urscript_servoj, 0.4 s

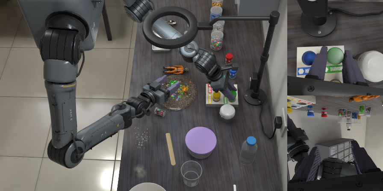R joints -6 37 -58 105 7 5 6, 330 8 146, 58 78 -23, -81 56 -17, 60. L joints 22 5 -45 68 2 -50 -146, 585 19 65, 57 -11 -82, -19 -98 0, 31. Torso joints 528. Base. Camera 421 -1015 1498, -12 57 -81, 99 10 -8
servoj([-0.1122, 0.6428, -1.0064, 1.8280, 0.1280, 0.0905, 0.1015]) # right
rq_move(92) # right
servoj([0.3756, 0.0841, -0.7838, 1.1801, 0.0397, -0.8791, -2.5558]) # left
rq_move(170) # left
set_torso([0.528])
set_base([0.000, 0.000, 0.0000])

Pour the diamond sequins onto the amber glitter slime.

servoj([0.3826, 0.0753, -0.7871, 1.1446, 0.0362, -0.8629, -2.5512]) # left
rq_move(130) # left
